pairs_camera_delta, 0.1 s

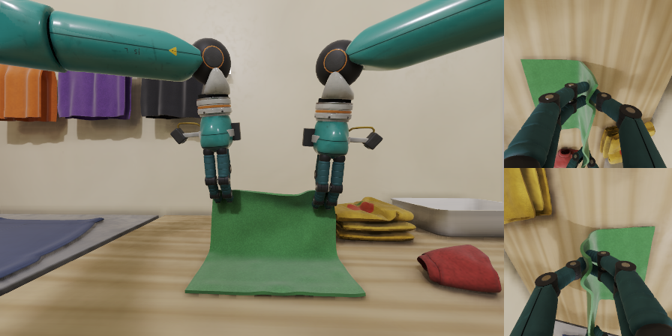R 133 60 410, -3 97 26, -10 25 -96, 0, tips 0 -8 146, 12 4 147, -12 4 147. L -55 49 422, 7 97 24, 7 -25 97, 0, tips 0 10 147, 12 -6 148, -12 -7 148. Base. Head 6 0. Camera 956, 0 -100 0

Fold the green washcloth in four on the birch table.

R: position x=+1 y=+5 z=-8 rotation rx=+1.5 ry=+0.0 rz=-0.5 thumb thumb_x=+0 thumb_y=+17 thumb_z=-9 index index_x=+0 index_y=-14 index_z=-7 middle middle_x=+0 middle_y=-13 middle_z=-7 | L: position x=-2 y=+4 z=-11 rotation rx=+1.5 ry=+0.0 rz=+0.0 thumb thumb_x=+0 thumb_y=-18 thumb_z=-9 index index_x=+0 index_y=+15 index_z=-7 middle middle_x=+0 middle_y=+13 middle_z=-6
